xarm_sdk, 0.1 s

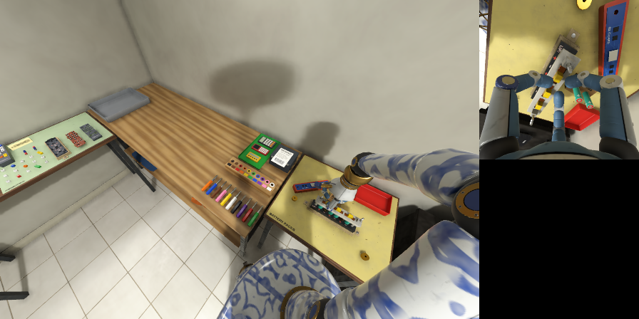R 453 65 883, 1 0 -100, 100 -1 1, 21, tips 0 -19 133, 16 9 132, -16 9 133. Base. Camera 2 196 1505, 51 38 -77, 59 -81 0
arm.set_servo_cartesian([453.2, 64.7, 883.2, 179.5, 0.1, 89.3])
arm.set_gripper_position(128)
arm.move_thumb(0.0, -18.9, 132.8)
arm.move_index(16.1, 9.2, 132.5)
arm.move_middle(-16.2, 9.1, 132.5)
base.move(0.0, 0.0, 0.0)

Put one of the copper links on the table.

arm.set_servo_cartesian([453.2, 64.7, 880.1, 179.5, 0.2, 89.5])
arm.set_gripper_position(129)
arm.move_thumb(0.0, -18.9, 132.9)
arm.move_index(16.4, 9.3, 132.6)
arm.move_middle(-16.1, 9.1, 132.7)
base.move(-0.1, 0.0, 0.0)
